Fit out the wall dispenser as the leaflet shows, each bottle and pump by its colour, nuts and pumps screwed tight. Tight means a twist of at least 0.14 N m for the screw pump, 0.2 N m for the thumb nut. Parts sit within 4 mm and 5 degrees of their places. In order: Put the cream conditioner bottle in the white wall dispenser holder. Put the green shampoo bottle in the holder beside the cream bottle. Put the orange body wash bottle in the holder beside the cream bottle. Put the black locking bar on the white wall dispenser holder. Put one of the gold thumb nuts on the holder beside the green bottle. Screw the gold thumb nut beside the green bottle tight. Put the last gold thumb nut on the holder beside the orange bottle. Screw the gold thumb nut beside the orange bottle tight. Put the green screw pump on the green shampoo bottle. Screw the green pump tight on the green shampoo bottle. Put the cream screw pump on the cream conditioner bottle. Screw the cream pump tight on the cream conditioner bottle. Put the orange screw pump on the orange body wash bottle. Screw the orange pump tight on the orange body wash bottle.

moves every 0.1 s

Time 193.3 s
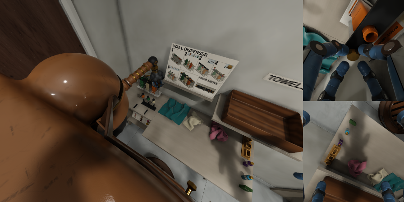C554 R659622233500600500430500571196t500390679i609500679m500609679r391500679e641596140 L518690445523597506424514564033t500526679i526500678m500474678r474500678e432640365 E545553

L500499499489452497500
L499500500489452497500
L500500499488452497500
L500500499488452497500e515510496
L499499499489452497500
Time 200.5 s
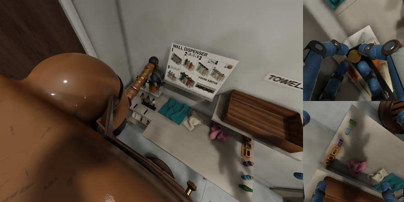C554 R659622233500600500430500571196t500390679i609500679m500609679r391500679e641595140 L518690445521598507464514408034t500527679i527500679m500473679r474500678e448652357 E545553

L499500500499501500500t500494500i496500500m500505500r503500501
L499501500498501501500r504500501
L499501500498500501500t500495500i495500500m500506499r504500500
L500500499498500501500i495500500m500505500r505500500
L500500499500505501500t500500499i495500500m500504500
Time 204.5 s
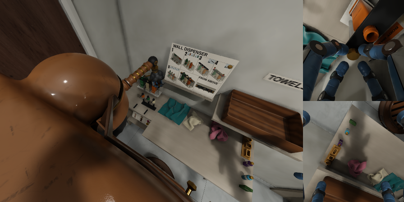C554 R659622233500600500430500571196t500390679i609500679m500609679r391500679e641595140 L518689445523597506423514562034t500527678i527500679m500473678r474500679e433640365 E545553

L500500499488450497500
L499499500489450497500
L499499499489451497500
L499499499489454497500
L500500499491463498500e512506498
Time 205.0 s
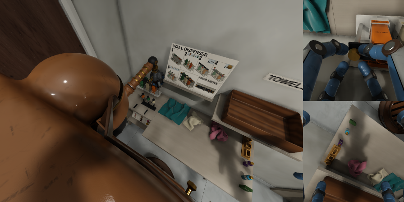C554 R659622233500600500430500571196t500390679i609500679m500609679r391500679e641596140 L518690445523597506407524471034t500527678i527500679m500473678r473500679e441648360 E545553

L500501500493474500500
L500501500494483502500
L500501500496489503500
hold
hold
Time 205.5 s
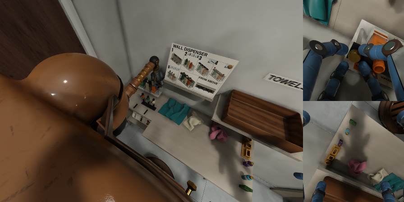C554 R659622233500600500430500571196t500390679i609500679m500609679r391500679e641595140 L518690445519598504421518442034t500527678i527500679m500473678r473500679e445648361 E545553

L498499499500500500500
hold
Lt500496500i496500500m500504500r505500499
Li495500500r506500499
L500500500t500496500i495500500m500504500r506500500
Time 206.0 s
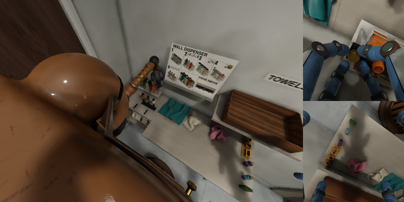C554 R659622233500600500430500571196t500390679i609500679m500609679r391500679e641595140 L518690445519598504421518442028t500523678i524500679m500476679r477500679e445648361 E545553

Lt500496500i495500500m500504500r505500500
Lt500496500i495500500m500504500r504500500
Lt500500499i499500500m500502500r501500500
Lt500496497i494500496m500505497r507500496
Lt500492495i487500492m500511493r514500492
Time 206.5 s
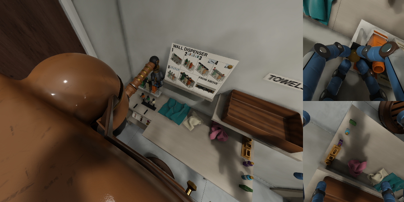C554 R659622233500600500430500571196t500390679i609500679m500609679r391500679e641595140 L518691445519598504421518442021t500521678i520500679m500481678r480500679e445648361 E545553

Lt500488494i482500490m500515491r518500489
L499499499i483500491m500512493r517500490
Lm500510495
Li484501491m500509496
L499500499500503500500r517501490
L499501499502510501500
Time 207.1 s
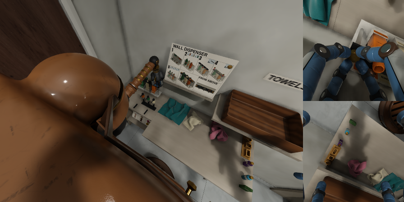C554 R659622233500600500430500571196t500390679i609500679m500609679r391500679e641595140 L518691445519598504419518445017t500520678i519500678m500483676r481500678e444648361 E545553

L499501499504520501500
L499501499506532501500
L499501499507540502500e489487509
L499501500508542502500
L499501500508543502500i484503491m501508496r518500490
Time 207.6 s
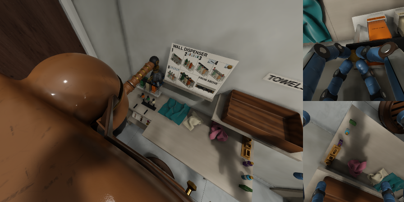C554 R659623233500600500430500571196t500390679i609500679m500609679r391500679e641596140 L518691445519598503402519509017t500520678i519499678m499483676r480501678e439643364 E545553

L499501500509543502500
L499501500509543502500e489487509
L499501500509543502500i485505492m503507497
L499501500508540501500i485506492m504507497r519498489
L499501500506531501500i485509492m506507497r518496490
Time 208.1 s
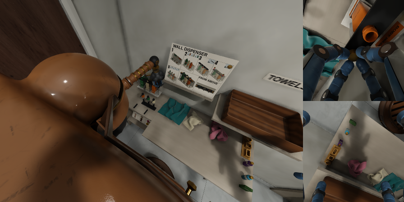C554 R659622233500600500430500571196t500390679i609500679m500609679r391500679e641595141 L518690446519598504437509577015t500520678i519495678m496485675r485503676e433637368 E545553

L499502500504521501500i484511491m507506497r515494492
L500503499502510501500m508505498r511497494
Lr512497493
L500504499500501500500
Lm510505498
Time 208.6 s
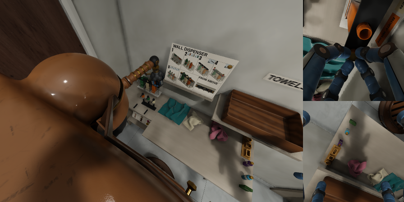C554 R659622233500600500430500571196t500390679i609500679m500609679r391500679e641595141 L518690446519598504448507585014t500518677i519498678m496485675r485503676e432635369 E545553

hold
Lt500494497i490504495m504503499r508498496
Lt500499499i498501499m501500499r501500499
Lt500501500i501500500m500499500r499500500
Lt500501500i501501500m500498500r498500500
Lt500502500i502501500m500497501r497500501
Lt500502500i502501500m500496501r496500501
Lt500504500i504501500m501494501r494500501
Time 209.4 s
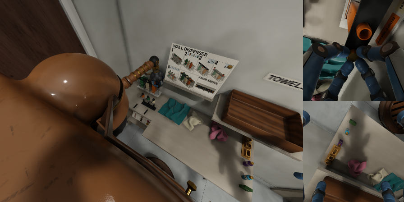C554 R659622233500600500430500571196t500390679i609500679m500609679r391500679e641595141 L518690446519598504448507585018t500522677i522498678m496484674r485503675e432635369 E545553

Lm501493502r493500502
Lt500501500i502500500m501493502r493500502
Lm500497501r494500502
L499499500499500501500m500501500
L499499500496500502500r501500500
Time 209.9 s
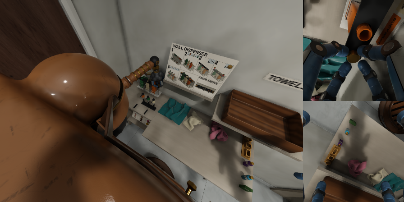C554 R659622233500600500430500571196t500390679i609500679m500609679r391500679e641595140 L518691445518598502448508585026t500524677i524499678m496478676r477503677e433635369 E545553

L500500500495501503500t500501500i501500500m500501500r500499500
Lt500502501i502501501m502497502r498498501
hold
hold
hold
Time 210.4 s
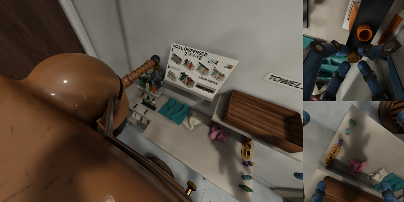C554 R659622233500600500430500571196t500390679i609500679m500609679r391500679e641595140 L518691445516599499449509585030t500525678i525499678m498476678r476501677e435633371 E545553

Lt500497501i497501501m502502502r501499502
L500500500499500501500i491501500m502508501r507499501
Lt500496500i496501500m501504500r503499500
L500500499500501500500t500495500i495500500m500506500r506500500
L499500499501506499500t500495500i500500499m500500499r501500500
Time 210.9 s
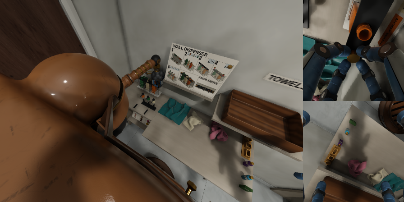C554 R659622233500600500430500571196t500390679i609500679m500609679r391500679e641595140 L518691445515599498450509586022t500521679i521500679m500479680r479501680e436632372 E545553

L499500500502512499500t500495497i490500496m500511495r509500496
L499501499502515499500t500489493i481501489m501520488r519499489e498492505
L499500499502516500500t500487492i477501487m501524486r522499487
L499499500503514500500t500485491i477502486m503525485r524497485
L500499499502512499500t500485491i476503486m504526484r525496485
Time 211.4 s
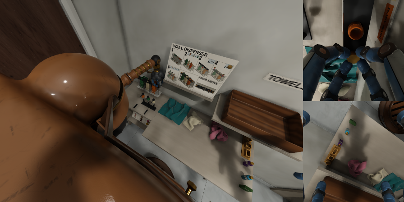C554 R659622233500600500430500571196t500390679i609500679m500609679r391500679e641595140 L518691445515599498474506596020t500520678i519497678m497480679r480503678e434630373 E545553

L500499499502511499500i477505486m505526484r524494485
L499499499502510499500m506525484r524493485
L499499500501509499500
L499499500501509500500i477507486m507525485r524491485
L500499499502509500500
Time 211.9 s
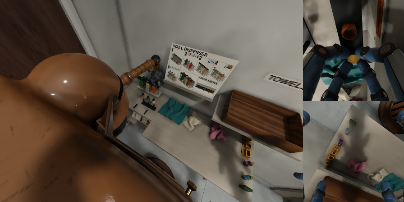C554 R659622233500600500430500571196t500390679i609500679m500609679r391500679e641595140 L518691445515599498492504600019t500519678i519497678m496481679r481504678e433628374 E545553

L500499499502508499500i477509486m509525485r524490485
L499499499501507499500
L499499499501507500500
L499499499501506500500
L499499499501505499500i477511486m510525485r524490485
